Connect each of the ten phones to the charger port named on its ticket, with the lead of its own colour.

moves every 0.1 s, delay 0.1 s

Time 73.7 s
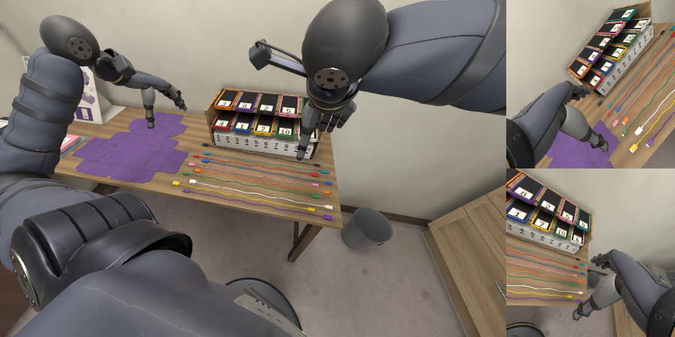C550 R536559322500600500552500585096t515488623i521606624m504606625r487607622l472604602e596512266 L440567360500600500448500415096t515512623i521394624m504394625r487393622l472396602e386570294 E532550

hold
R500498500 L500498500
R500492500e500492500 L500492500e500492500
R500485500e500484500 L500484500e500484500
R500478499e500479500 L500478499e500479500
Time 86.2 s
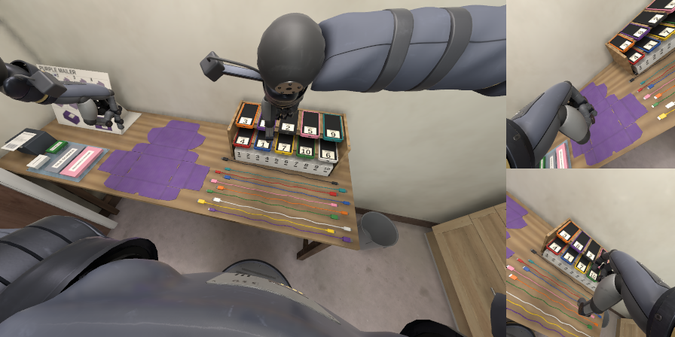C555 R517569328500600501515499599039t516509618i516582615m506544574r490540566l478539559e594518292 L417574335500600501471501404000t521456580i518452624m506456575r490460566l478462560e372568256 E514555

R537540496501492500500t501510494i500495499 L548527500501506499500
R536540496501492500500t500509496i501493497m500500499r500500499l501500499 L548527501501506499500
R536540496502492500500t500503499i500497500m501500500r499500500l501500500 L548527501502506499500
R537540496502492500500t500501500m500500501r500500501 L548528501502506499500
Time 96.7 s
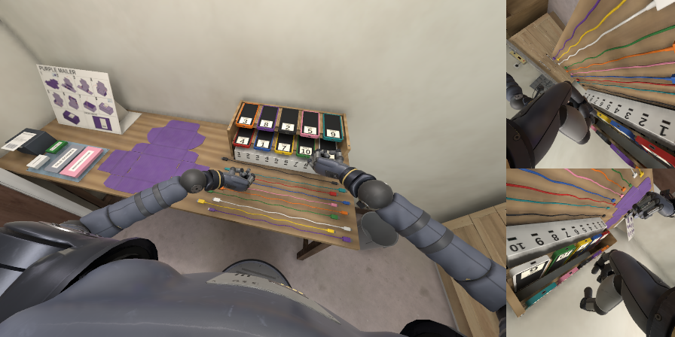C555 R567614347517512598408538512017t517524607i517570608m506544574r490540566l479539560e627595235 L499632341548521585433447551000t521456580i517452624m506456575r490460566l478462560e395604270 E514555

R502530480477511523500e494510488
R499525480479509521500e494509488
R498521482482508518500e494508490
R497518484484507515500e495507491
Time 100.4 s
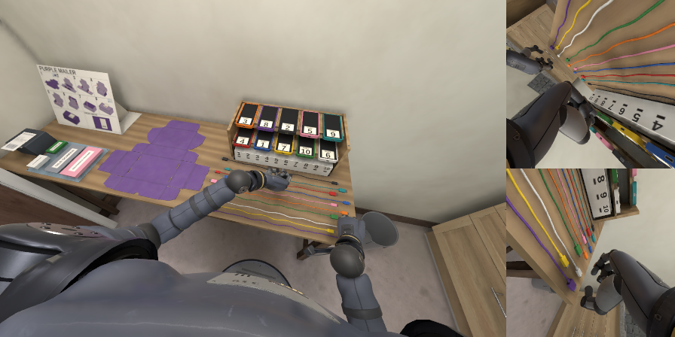C555 R590654287559581497515493599013t517527606i517567608m506543574r490540566l478539559e570621185 L532633342548520585432447551000t521456580i517452624m506456575r490460566l478462560e428623274 E514555

R502507496500504500500
hold
R500500500
hold
R500501500
R500507500500499500500
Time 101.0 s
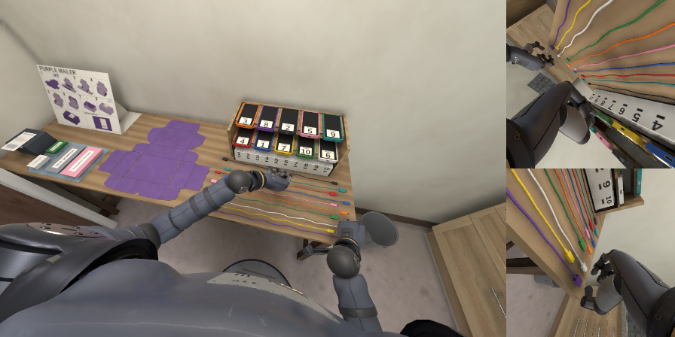C555 R591657285559581494520493598013t517527606i517567608m506543574r490540566l478539559e568621185 L532634342548520585432447551000t521456580i517452624m506456575r490460566l478462560e428623274 E514555

R499513500500498500500
R499514501
R499512501500499500500
R500510501
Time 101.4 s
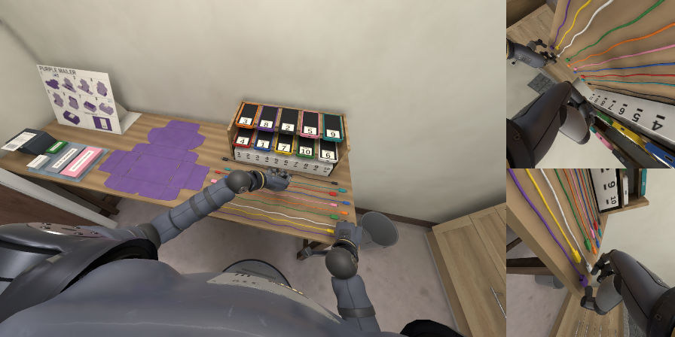C555 R591661285559581495518493598013t517527606i517567608m506543574r490540566l478539559e568621184 L532634342548520585432447551000t521456580i517452624m506456575r490460566l478462560e428623274 E514555

R500509500
hold
hold
hold
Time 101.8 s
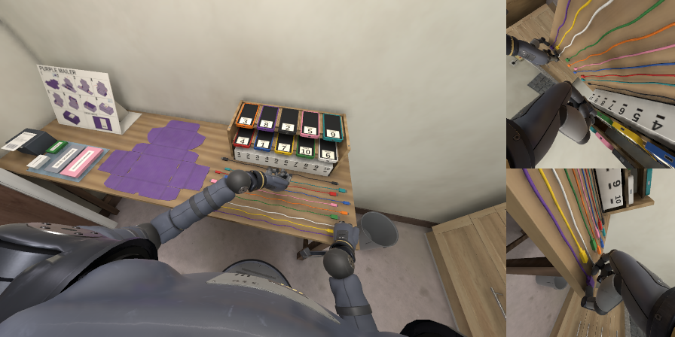C555 R591664286559581495518493598013t516527606i517567608m506543574r490540566l478539559e568621185 L533634342548520585432447551000t521456580i517452624m506456575r490460566l478462560e428623274 E514555

Rt501505500i500495500
hold
Ri501495500
Ri501495500
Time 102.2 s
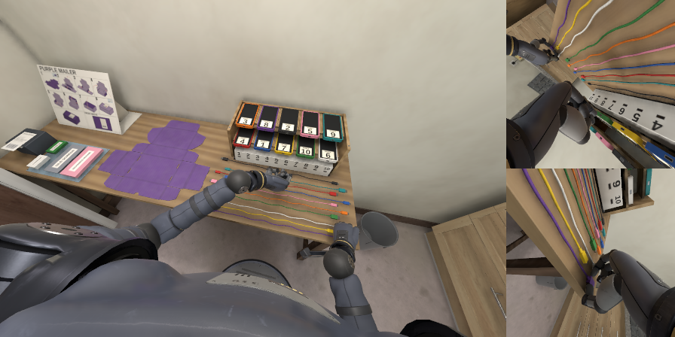C555 R591664286559581495518493598008t517530606i518563608m506543574r490540566l478539559e568621185 L533634342548520585432447551000t521456580i517452624m506456575r490460566l478462560e428623274 E514555

Ri501495500
Rt501498501i500499500
Rt501500499i500498498m500500499r500500499l501500499
Rt501504498i501495497m500500497r500500497l501500497
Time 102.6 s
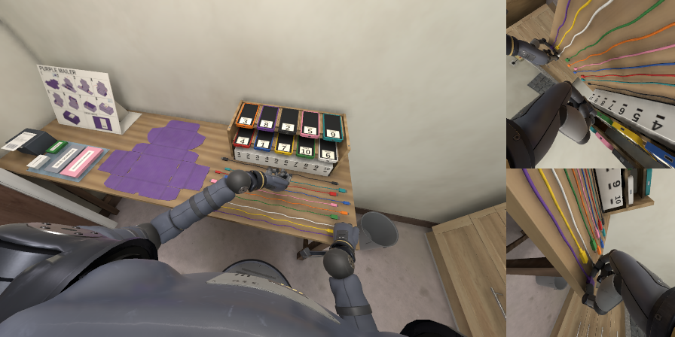C555 R591664286559581495518493598005t517531606i518560608m506543574r490540566l478539559e568621184 L533634342548520585432447551000t521456580i517452624m506456575r490460566l478462560e428623274 E514555

Rt501506498i501494497
Rm500500497r500500497l501500497
R500501500t501507498i501492497m500500497r500500497
Rm500500497r500500497l501501498
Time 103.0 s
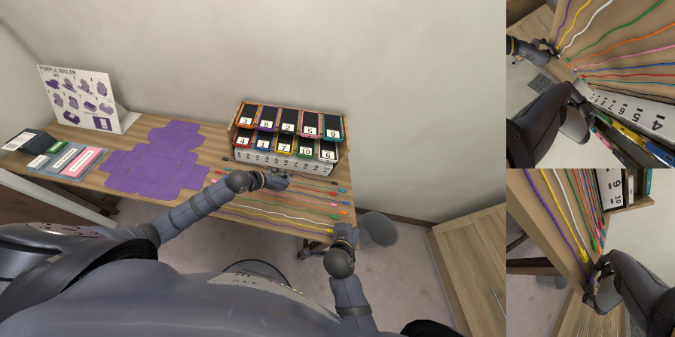C555 R591664285559581495518493598004t517533606i518560608m506543571r490540562l479539556e568621185 L533634342548520585432447551000t521456580i517452624m506456575r490460566l478462560e428623274 E514555

Rm500500497r500500497l500500498
Rm500500497r500500497l500500498
hold
Rm500500497r500501498l500501498
R501499500
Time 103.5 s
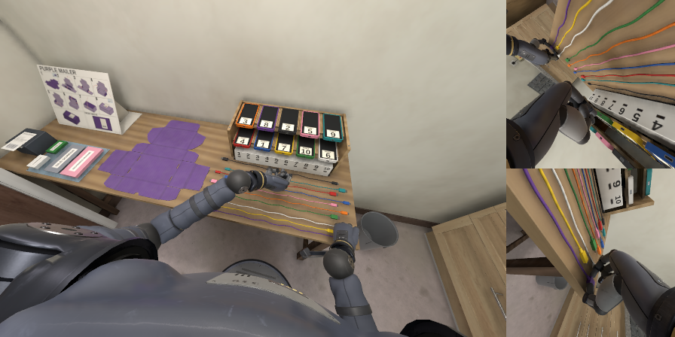C555 R591664285559581495518493598004t517533606i518560608m506544566r490540558l479540553e568621184 L533634342548520585432447551000t521456580i517452624m506456575r490460566l478462560e428623274 E514555

R501496500
R501492500t501505497i501493496m500501498r499501499l500501499
R500489500t501503498i501495498
R500489500t500502498i501496498m500501500r500502500l500501500
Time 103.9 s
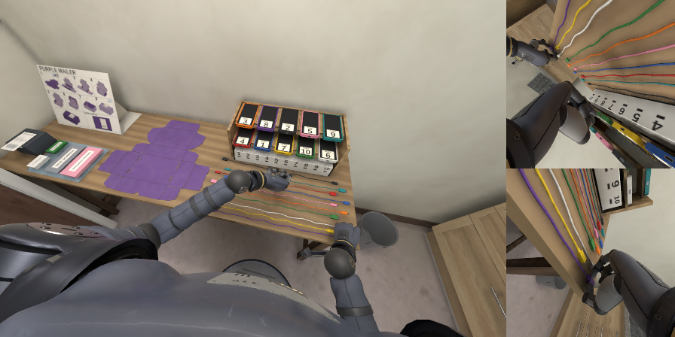C555 R591663285559581495518493598004t517533606i518559608m506544564r490541557l479541552e568621184 L532634342548520585432447551000t521456580i517452624m506456575r490460566l478462560e428623274 E514555

R500490500
R500492500m500500502r500501501l500500501
hold
hold
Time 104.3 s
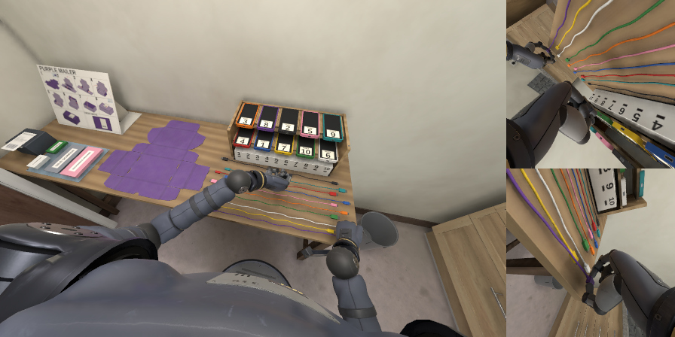C555 R591659285559581495518493598004t518533606i518560608m506545564r490542557l478542551e568621184 L533634342548520585432447551000t521456580i517452624m506456575r490460566l478462560e428623274 E514555

hold
R499497504500497500500
R499493509500493500500
R499488516500488500500
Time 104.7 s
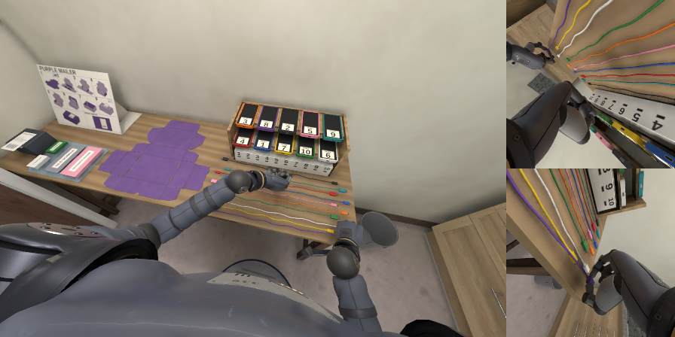C555 R591658285559581495518493598004t518533606i518560608m506545565r490542558l478541552e569621184 L533634342548520585432447551000t521456580i517452624m506456575r490460566l478462560e428623274 E514555

R499485521499484500500
R499483523499482500500
R498483523500481500500e541496515
R496485523500481501500e541493516
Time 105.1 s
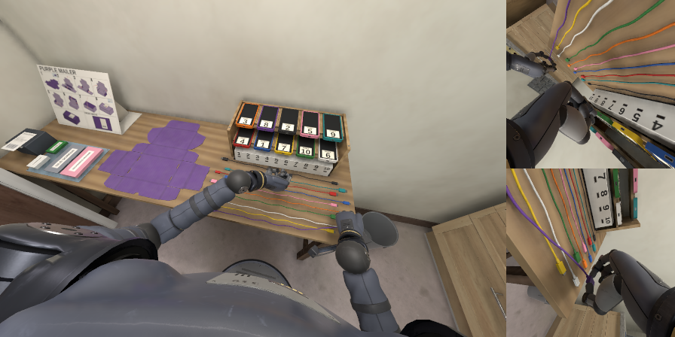C555 R590652294559581508495494600004t518533606i518560608m506545565r490542558l478541552e580621189 L532634342548520585432447551000t521456580i517452624m506456575r490460566l478462560e428623274 E514555

R495488523500481501500e538492517
R494491521500481501500t500503498i501495497e536490517
R492493520500481501500t500502499i501495498
R491494519500481501500t500503498i501495497m500500499r500500499
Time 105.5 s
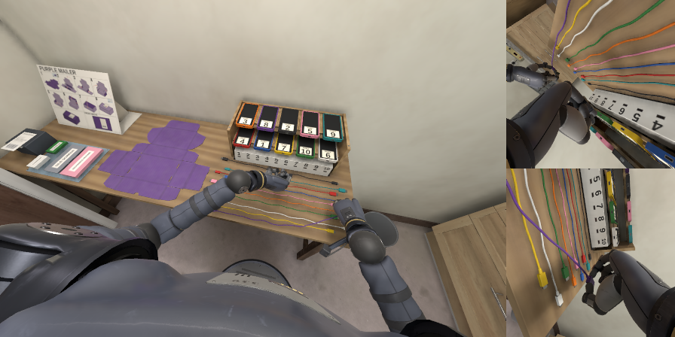C555 R588647305554581523468494594004t518533606i518560608m506545565r490542558l478541552e597617196 L532634342548520585432447551000t521456580i517452624m506456575r490460566l478462560e428623274 E514555

R491496519500481501500t500504498i501494497l501500499
R490498518499481501500t500505497i501493496m500500498
R490500518499481501500r500501499
R489500518499481501500t500506497i501492496
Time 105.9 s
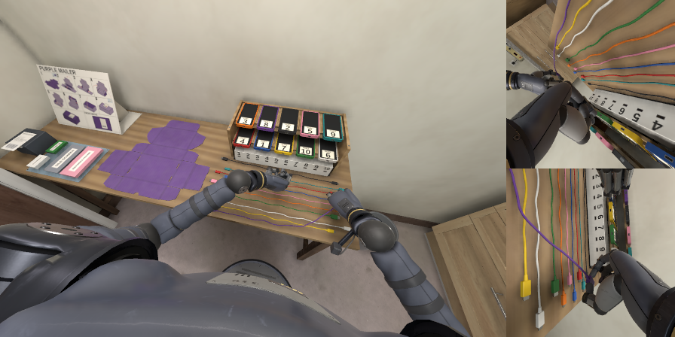C555 R583645313545582537443495582004t518533606i519560608m506545564r490542557l479541551e610612205 L532633342548520585432447551000t521456580i517452624m506456575r490460566l478462560e428623274 E514555

R489500517499481501500
R489500517500481501500
R489500517500481501500
R489499518499481501500
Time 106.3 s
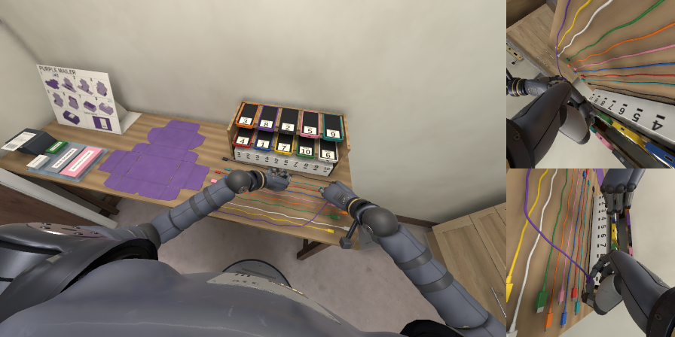C555 R579645320534582545425495566004t518533606i518560608m506545563r490543556l479541551e620605215 L532633342548520585432447551000t521456580i517452624m506456575r490460566l478462560e428623274 E514555

R489500518499481501500
R488501518499481501500
R486502519499482501500 L500501499
R479504523499484501500 L504505496
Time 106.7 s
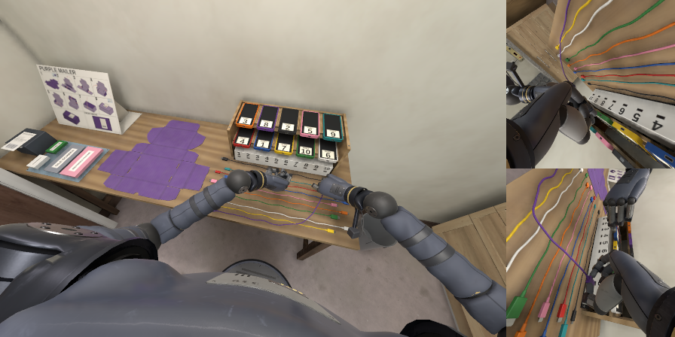C555 R573645329518583552408495540004t518533606i518560608m506545563r490543556l479541551e626598228 L532633342548520585432447551000t521456580i517452624m506456575r490460566l478462560e428623274 E514555

R473509525499486500500t500505497i502493496 L508511492
R473513526499491500500i501494497 L514519487
R477514525t500503498 L520524484
R487512523i500495498 L523526487
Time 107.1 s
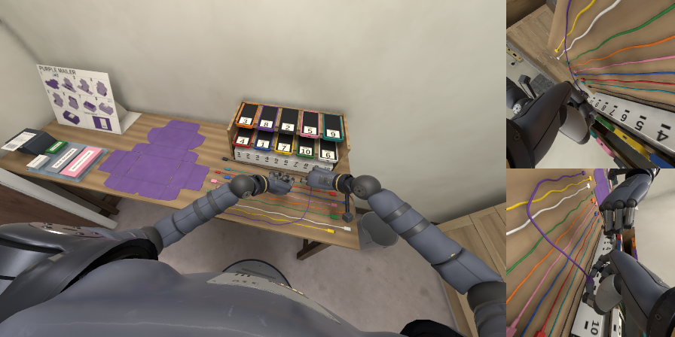C555 R564648338508584554403495522004t518533606i519560608m506545563r490543556l479541551e622600242 L535637339548520585432447551000t521456580i517452624m506456575r490460566l478462560e431625271 E514555

R497509522i501494497 L524523493
R502507520t499503498i501495497 L522520501e523504497
R503505517t499502499i501496498m500500501 L520516506
R502503509r500499501l500500501 L516513506
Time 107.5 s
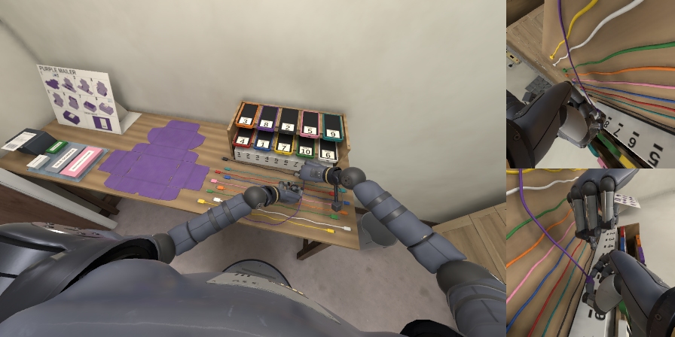C555 R559653349507584554402495521004t517533606i518560608m506545563r490543556l479541551e615603251 L546648336548520585432447551000t521456580i517452624m506456575r490460566l478462560e440627268 E514555

Rm500500502 L512509505
L507505503
hold
L500500499500500501500
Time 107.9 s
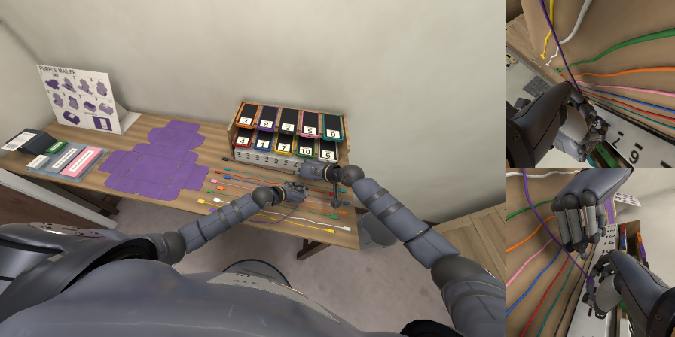C555 R560654351507584554402495521004t517533606i518560608m506545565r490542557l478541552e614603252 L551652338548520585432447551000t521456580i517452624m506456575r490460566l478462560e445628270 E514555

hold
hold
R501500501501501502500
R501501501502501503500
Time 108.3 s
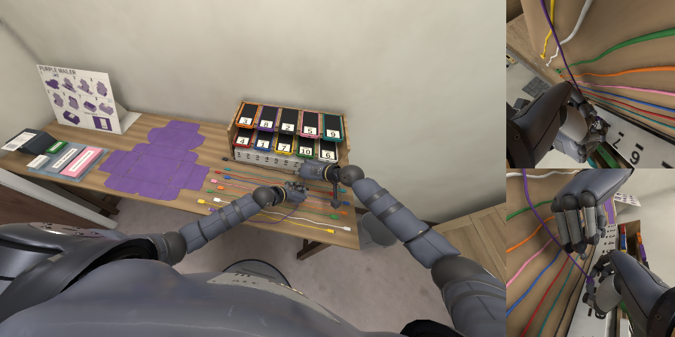C555 R560654351507584554402495521004t517533606i518560608m506545565r490542557l478541552e614603252 L551652338548521585433447551000t521456580i517452624m506456575r490460566l478462560e445628270 E514555

R501501503
R501500505
R501499506
R501500505
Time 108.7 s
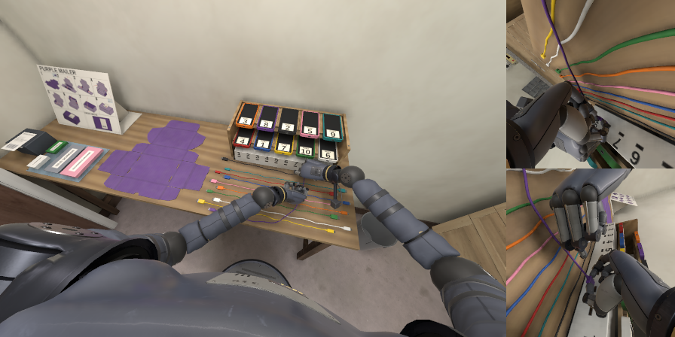C555 R560655352506583555403492522004t517533606i518560608m506545565r490542557l478541552e614604252 L551652338548521585433447551000t521456580i517452624m506456575r490460566l478462560e445628270 E514555

R501500504 L501500502
R500500503 L503499505
R500500502 L505499508
R501500502 L507500510
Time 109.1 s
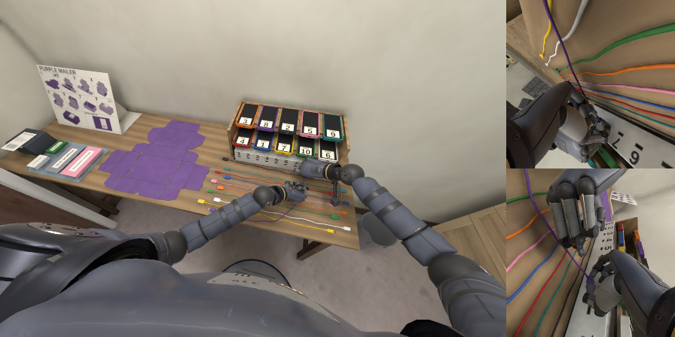C555 R561655354506583555403492522004t517533606i518560608m506545565r490542557l478541552e613604253 L552652339548521585433447551000t521456580i517452624m506456575r490460566l478462560e446627271 E514555

L507501511
R502500502t500503498i500495498 L507501510
Ri501494498m500500499 L506501509
Rt500504497i501493497r499501499l500500499 L506501509
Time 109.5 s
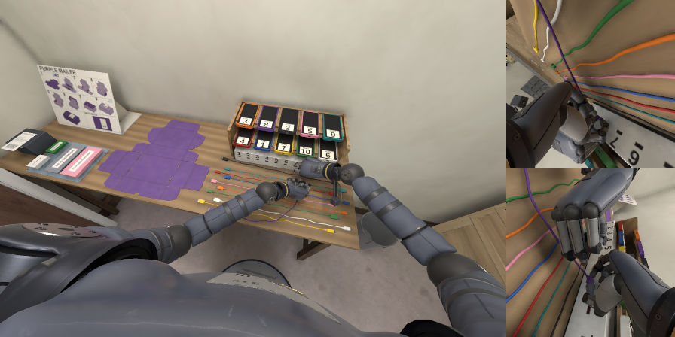C555 R561655354505583555403492522004t517533606i518560608m506545565r490542557l478541552e613604254 L555652343548520585432447551000t521456580i517452624m506456575r490460566l478462560e449626275 E514555

R501500502t500505497 L505500508
R500500502t500506497i501492496m500500499 L505500507
R499500503r500500499 L504500506
Rt500506497 L503500506
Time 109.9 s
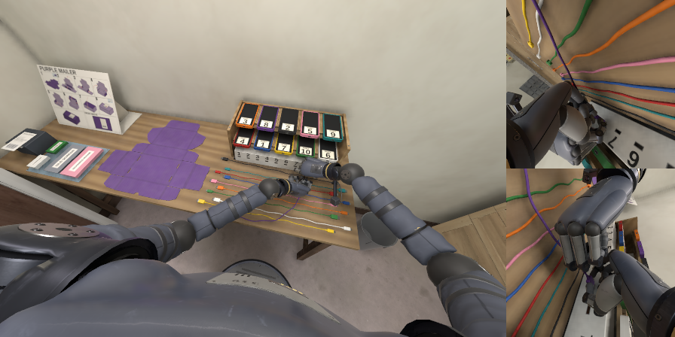C555 R561654355505583555403492522004t517533606i518560608m506545564r490543557l478542551e613604254 L557653346548521585433447551000t521456580i517452624m506456575r490460566l478462560e451625278 E514555

L502500505
R500501502 L502500505
R501501502 L501499506
R502501502 L501499507i499498500
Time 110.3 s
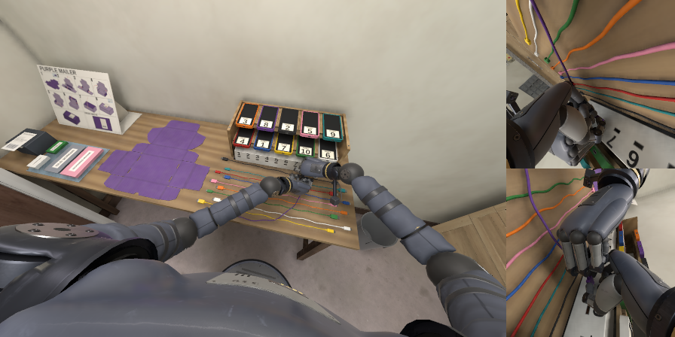C555 R561654355506583555403492522004t517533606i518560608m506545563r490543556l478541551e613604254 L558653348548521585433447551000t521456580i518453624m506456575r490460566l478462560e452625280 E514555

L500499508
R501501503 L500499508i499498501
R500501502 Li499495502
Rt500505497 Li500501500
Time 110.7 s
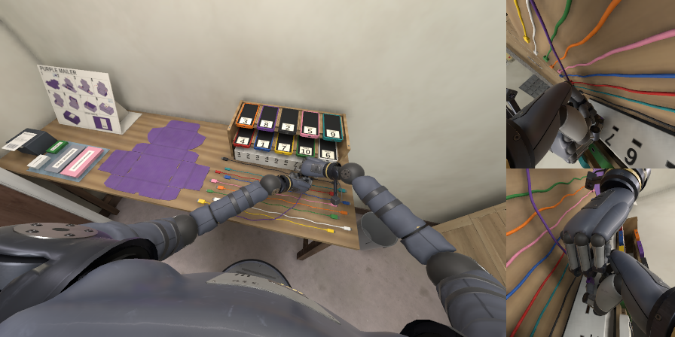C555 R561654355506583555403492522004t517533606i518560608m506545563r490543556l478541551e613604255 L558652350548521585433447551000t521456580i517451625m506456575r490460566l478462560e452624282 E514555

Rt501506497 Li500501500
Li500503499
hold
R500501502t500506497 Li500502499
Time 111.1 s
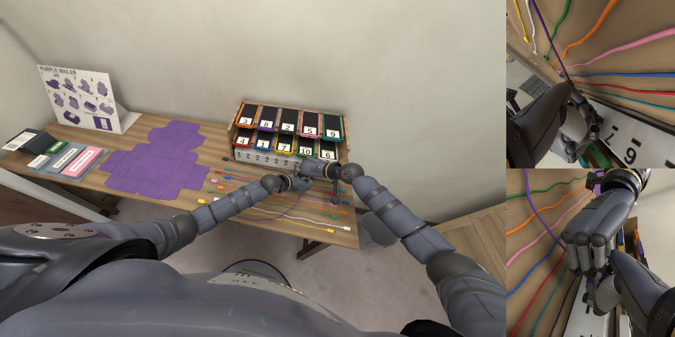C555 R561654355506583555403492522004t517533606i518560608m506545563r490543556l478541551e613604255 L558652350549521585433447552000t521456580i517451625m506456575r490460566l478462560e452624282 E514555

L501498507i500502499
L501498509
Ri502491496 L501498511
Rt500505497i502492496 L501497513i500501500
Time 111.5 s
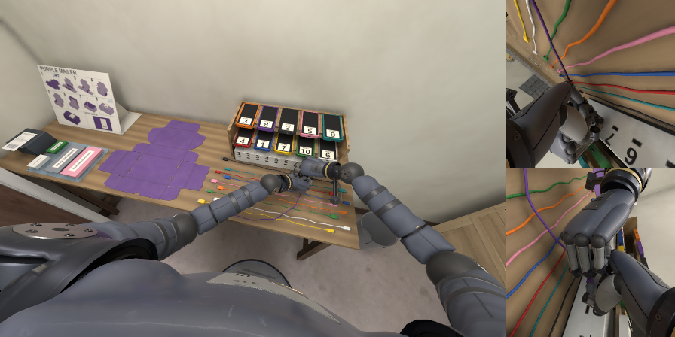C555 R561654356506583555403492522004t517533606i518560608m506545563r490543556l478541551e613604255 L558652350549521585433447552000t521456580i517453624m506456575r490460566l478462560e452624282 E514555

Rt500502498i501495497 L501497516
L501497517i500501500e505497507
Ri500495498m500500501r500500501l501500501 L502496519i500501500e506497507
Rt500503498i501494497 L503496521i500502499
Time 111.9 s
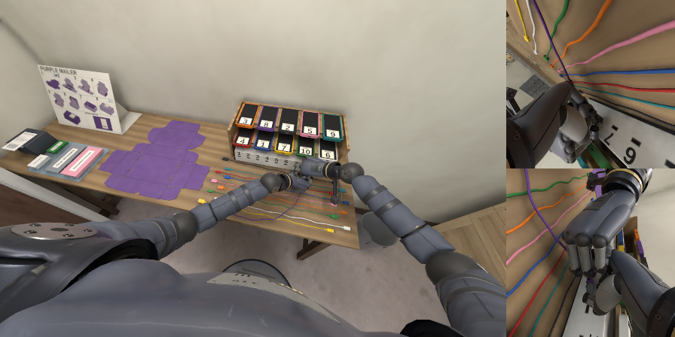C555 R561654356506583555403492522004t517533606i518560608m506545563r490543556l478541551e613604255 L558652351549522584433447552000t521456580i517451625m506456575r490460566l478462560e452623284 E514555

Rt500504498m500501500 L503495522i500503499
Ri501493496r500500499l500500499 L503495522i500502499
Rt501505497i502492495m500500499
Rt501506497i502491495 Li500503499
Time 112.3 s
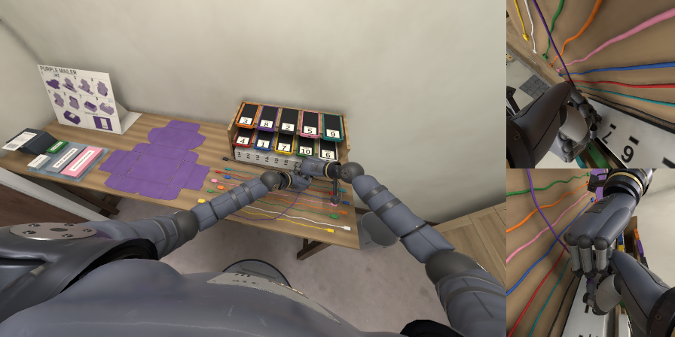C555 R561654356506583555403492522005t516533606i518560609m506545563r490543557l478541552e613604255 L558652352549523584434447553000t521456580i517450625m506456575r490460566l478462560e453623284 E514555

Rr500501499
Ri502492496 L502495518t499500500i500504499
Rt500502499i500497499r500500501 L501496512
Rt500499500i500501500r500499500 L499496506i501505498
Rt500498500i500503500 L497498499t500501501i501507498
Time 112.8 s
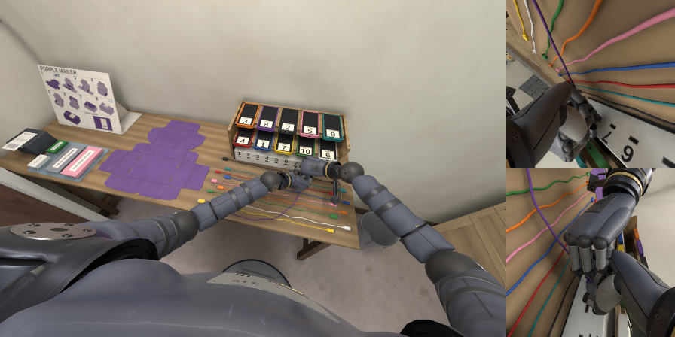C555 R561654356506583555403492522004t517533606i519560609m506545563r490543556l478541551e613604255 L558652352549522584434447553000t521455580i517448626m506456575r490460566l478462560e453623284 E514555

Rt500496500i500504500 L495499492
Rt499495500i499504499 L491500485i501507498
R500499499t500493500i499507499m500499505r500499502l501498502 L486500480
R499496499t500497500i499505499m500499506r500498506l501498505 L481497481i500499500
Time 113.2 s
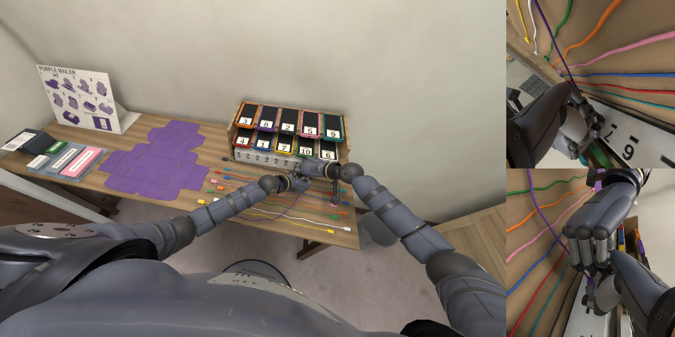C555 R561655355506583555403492522010t516530606i518563609m506545563r490542556l478541551e613604254 L556652349548521585433447551000t521456581i517454624m506456575r490460566l478462560e450625279 E514555

R500493498t501499500i500502500m500500506r500499505l500499504 L478493482t500499500e478504482
R500491497t501501500m500500506l500500506 L477488484e478503483
R502489496m500500505r500500502l500500504 L479483485i499496501e480502486
R506484494r500500502l501500503 L485483488
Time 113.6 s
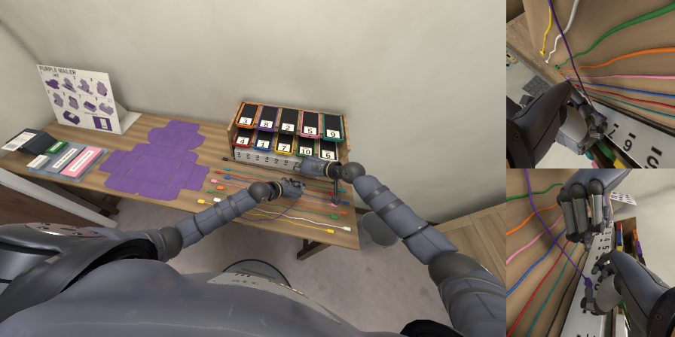C555 R561653355506583555403492522016t517525606i517568608m506544569r490541561l478540555e614603254 L548650341548521585433447551000t521457581i518455623m506456575r490460566l478462560e441626272 E514555

R512480492r500500502 L490488492i500498501
R513482491i500500499m500500501r500500502 L495494496
R511487493r500500502l500500501
R505493496r500500502 Li499499500
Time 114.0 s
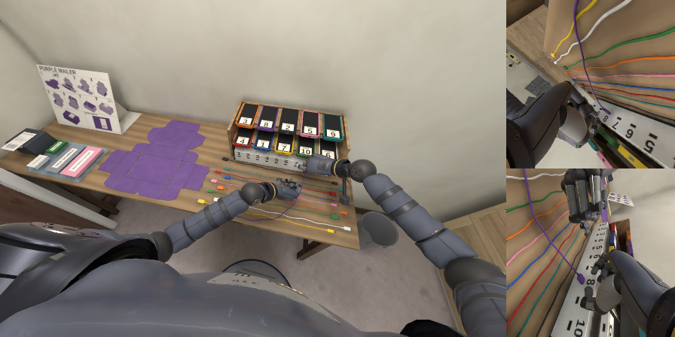C555 R565645351506583555403492522015t517526606i517568608m506544574r490541564l479539559e619600251 L542644337548521585433447551000t521456581i518453624m506456575r490460566l478462560e436626269 E514555

R502497499 L500500500
hold
R500500500
hold
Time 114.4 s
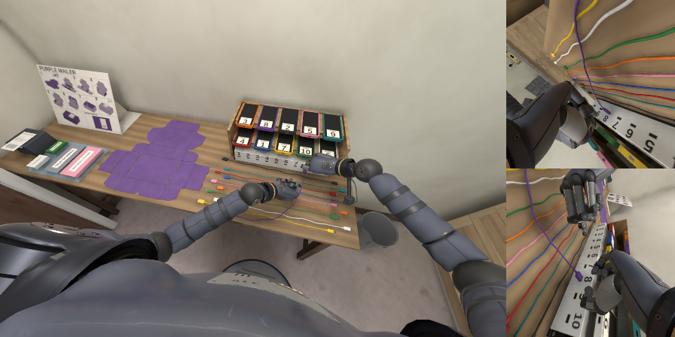C555 R566643350506583555403492522015t517526606i517568607m506544574r490541566l479539560e620599249 L542644336548521585433447551000t521456581i518454624m506456575r490460566l478462560e436626269 E514555

Lt500500508i499490503
Lt498508528i497476505
Lt495531542i496457503
Lt495549532i499452497l501500500
Lt497546513i500466495
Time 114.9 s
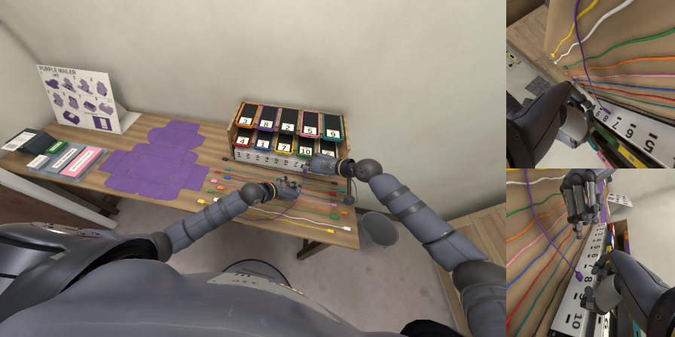C555 R566643350506583555403492522015t517526606i517568607m506544574r490541566l479539560e620599249 L542644336548521585433447551008t518465610i514429629m506456575r490460566l478462560e436626269 E514555

Lt499525501i501483496
Lt500510498
Lt500504499
Ri500500501
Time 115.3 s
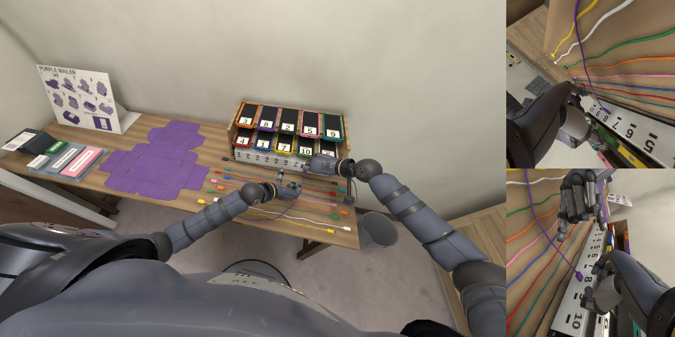C555 R566643350506583555403492522015t517526606i517568607m506544574r490541566l479539560e620599249 L542644336548521585433447551068t515509624i515396624m506456575r490460566l479462560e436626269 E514555

Rt513506503i499509505m500500505r500499501
Rt536523500i500531510m498510532r500498515l500499506
Rt546542489i504555502m497554550r496523547l496507529
Rt534555474i508560485m498597527r493575547l486542543
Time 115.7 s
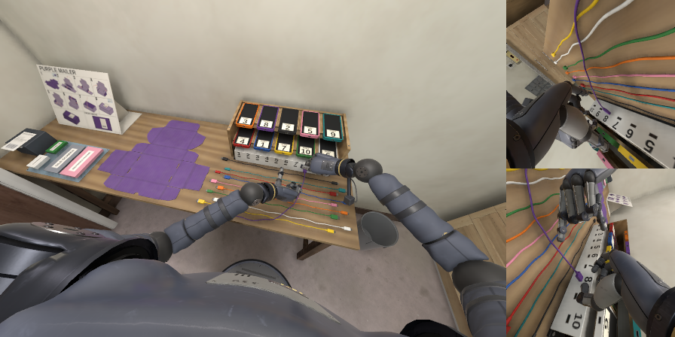C555 R566643350506583555403492522014t534533610i516581615m506544586r490539570l479539561e620599249 L542644336548521585433447551071t515512623i515395624m506456575r490460566l479462560e436626269 E514555

Rt506555467i509540480m500594491r492603510l479575522
Rt490538475m501554476r496577483l486572494
Rt492517486i503504496m501511492r500524487l496535486
Rt498500501i497490510m500492507r501501499l501511491
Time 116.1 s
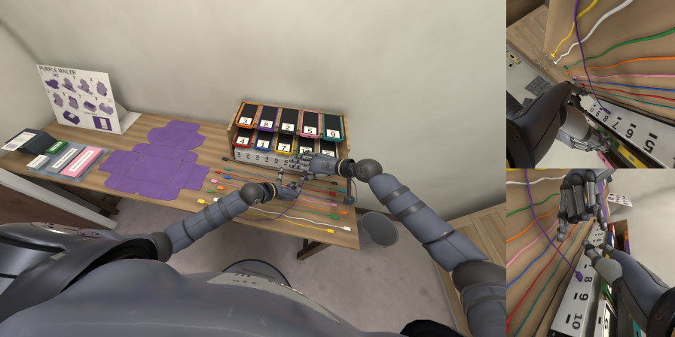C555 R566643350506583555403492522032t565598576i526641599m504649607r482637605l459609597e620599249 L542644336548521585433447551071t515512623i515395624m506456575r490460566l479462560e436626269 E514555

Rt496486511i491461526m499453521r501479512l501496503
Rt487472515i491429527m500412500r504431511l506461514
Rt475461509i495426514m502414466r507408476l515427496
Rt467457496i500445499m503448453r506432451l516433466
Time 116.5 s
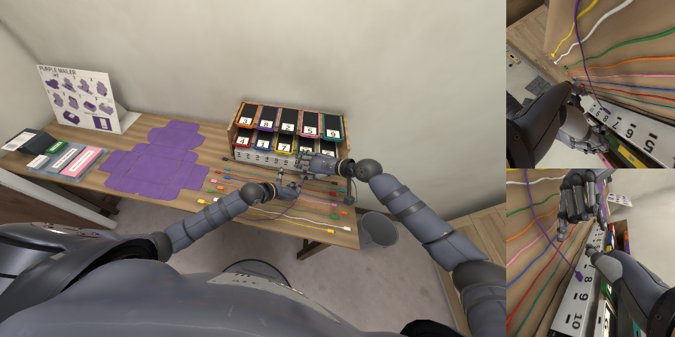C555 R566643350506583555403492522000t555588585i517602625m503595625r484608618l462605599e620599249 L542644336548521585433447551071t515512623i515395624m506456575r490460566l479462560e436626269 E514555

Rt477471493i501474496m502485470r503475459l504464461
Rt486483496i500493498r501497484
Rt494495498i500497499m500499494r500499493l503500494
Rt498498499i500498500r500500495l502501495 Lt500496501i500504501
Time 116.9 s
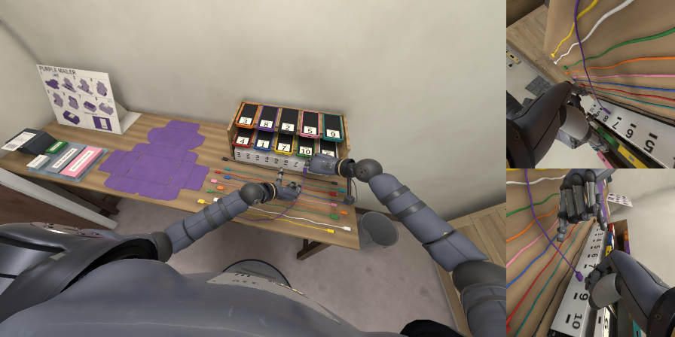C555 R566643350506583555403492522000t524547582i517550625m506544579r490540571l476538565e620599249 L542644336548521585433447551071t515512623i515395624m506456575r490460566l479462560e436626269 E514555

R500499498502499498500t499499498l501501496 L496499499499497500500t500488501i500512501
R501498496504497495500t499499499i500499500 L492498498498493499500i500512501
R502497493506495492500 L486496497496489499500t500489499i500513494
R502496490508494490500 L480495497494485499500t500490493i500513486
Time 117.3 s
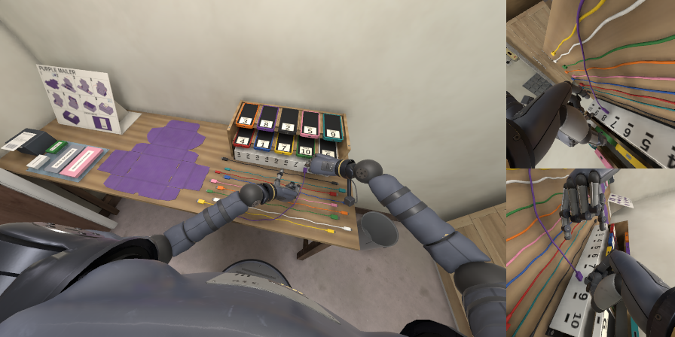C555 R566643350507581558402495520000t521544580i517548624m506543575r490540566l478539560e621598248 L540643336544522587430448549055t515502624i515406625m506456575r490460566l479462560e437627266 E514555

R503495489510493489500 L477494497494482498500t500487486i501512483e505505471
R503495489511492488500 L476495497494482498500t500489484i501510489e500502478
R503496489511492488500 L476495498494482497500t501489489i502510496e496500484
R503496489511492488500 L476496498494481497500t501489495e495500488
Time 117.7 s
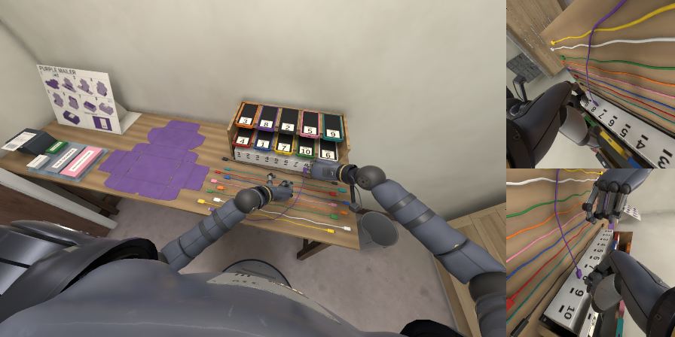C555 R568640346513571569401508510000t521544580i517548625m506543575r490540566l478539560e624597244 L530641335524529593419454535031t516486611i516423608m506456575r490460566l479462560e438629255 E514555

R503496489511491489500 L476497497494481497500t501491499i500505500e495500490
R503495490511490490500 L476497496494482497500t500498500i500504500e498500486
R503496490511490490500 L476498497494482496500e498500486
R503496489512490490500 L476498497494482495500t500501500e500500486
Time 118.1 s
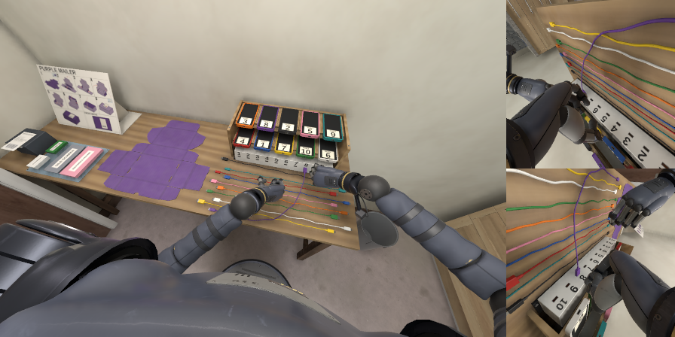C555 R569638342513556582403524499000t521544580i517548625m506543575r490540566l478539560e628594238 L519640334500537593410460516017t517476607i517432608m506456575r490460566l479462560e436629250 E514555

R503496490512489491500 L475499497495482495500t501497500e497500489
R503496490511489491500 L475499497495482495500t500498500e498499489
R503496490511489491500 L475500497495482495500t500496498i501505498m500500499r500500499l500499499e496499493
R503496490511489492500 L476500497495482495500t500498499i500501500r500499500l500499500e499499491
